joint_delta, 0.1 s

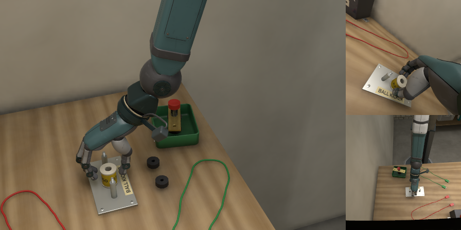R joints 2 80 85 -22 0, 645 0 902, 0 0 -100, 100 -3 0, 42, tips 16 17 124, 24 74 125, 6 75 125. Torso joints 936. Base. Camera 595 694 1567, -10 -79 -61, -99 12 -1

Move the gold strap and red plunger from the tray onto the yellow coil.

R500495504500500501t500500501i500502500m500500500 B500500500
